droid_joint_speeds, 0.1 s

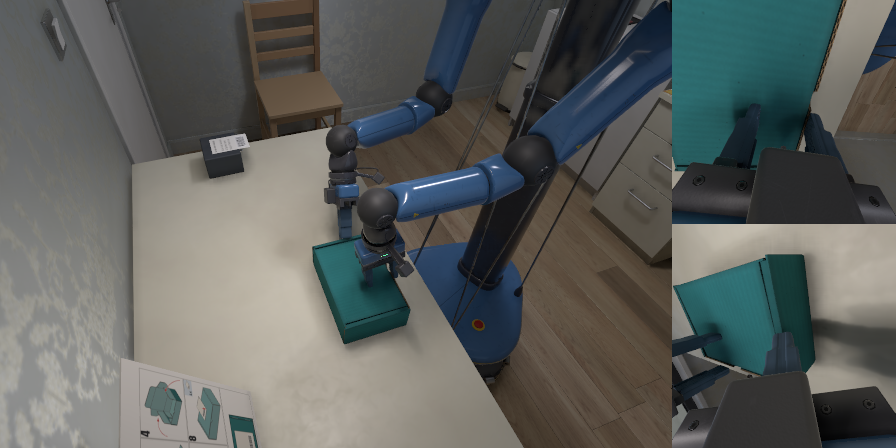R joints 2 4 92 30 -77 20, 535 -123 81, 33 47 -82, -29 -77 -57, 0. L joints -21 33 58 0 -99 -90, 559 27 86, -13 5 -99, -92 36 14, 51. Torso joints 759. Base. Camera 989 363 825, -45 -51 -73, -76 65 1

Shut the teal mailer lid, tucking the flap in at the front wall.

[0.00, 0.02, -0.03, 0.00, 0.00, 0.00, 1.00, 0.00, 0.05, -0.14, 0.00, 0.08, 0.00, 0.46, 0.000, 0.000, 0.000, 0.00]
